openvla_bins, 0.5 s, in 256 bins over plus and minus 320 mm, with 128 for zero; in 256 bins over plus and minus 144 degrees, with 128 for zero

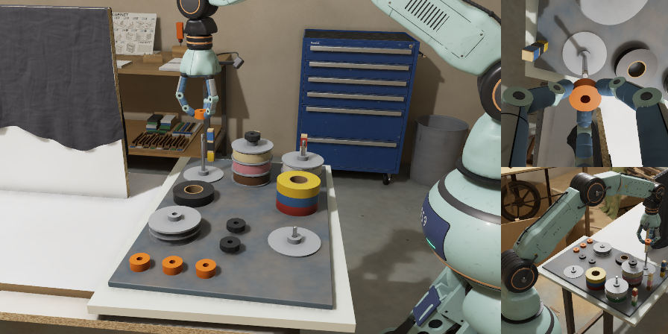R -118 -137 1082, -1 92 40, -37 37 -85, 29, tips 0 -22 146, 19 11 146, -20 11 146. Base. Camera 554, 2 -91 -41

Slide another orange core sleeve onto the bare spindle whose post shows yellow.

128 141 134 128 128 128 25 128 128 128 128 128 128 128 128 128 128 128 128
